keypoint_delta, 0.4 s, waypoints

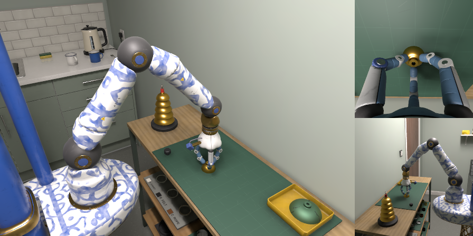R 106 669 778, 0 100 0, -2 0 100, 29, tips 0 -22 146, 19 11 147, -20 11 147. Base. Camera 706, -1 51 86, 100 3 0

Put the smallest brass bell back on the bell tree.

R500497500500500505500501496t500507501i500500500m501500500 B500500500
